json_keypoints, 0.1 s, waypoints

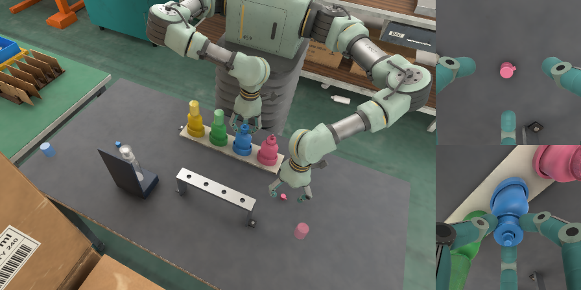R 387 81 141, 0 -1 -100, 96 29 0, 26, tips 0 -21 147, 18 10 146, -18 11 146. L 505 291 60, -1 0 -100, 30 95 -1, 77, tips 0 47 147, 40 -23 147, -40 -23 147. Base. Camera 1012 274 861, -56 -26 -79, -44 90 1
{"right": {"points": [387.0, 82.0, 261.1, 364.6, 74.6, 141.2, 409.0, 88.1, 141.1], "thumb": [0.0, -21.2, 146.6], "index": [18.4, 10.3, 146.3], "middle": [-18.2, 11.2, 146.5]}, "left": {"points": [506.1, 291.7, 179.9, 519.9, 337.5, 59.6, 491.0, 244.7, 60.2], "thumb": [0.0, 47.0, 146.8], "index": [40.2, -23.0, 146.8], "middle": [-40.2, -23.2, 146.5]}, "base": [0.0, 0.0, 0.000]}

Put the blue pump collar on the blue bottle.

{"right": {"points": [387.1, 81.5, 259.7, 373.5, 89.9, 139.7, 399.6, 72.4, 139.6], "thumb": [0.0, -18.4, 146.4], "index": [13.6, 8.8, 144.8], "middle": [-13.7, 9.1, 144.8]}, "left": {"points": [506.0, 291.4, 179.9, 520.2, 337.2, 59.7, 491.0, 244.7, 60.1], "thumb": [0.0, 46.6, 146.9], "index": [40.4, -23.2, 147.3], "middle": [-40.5, -23.0, 147.0]}, "base": [0.1, -0.4, 0.000]}
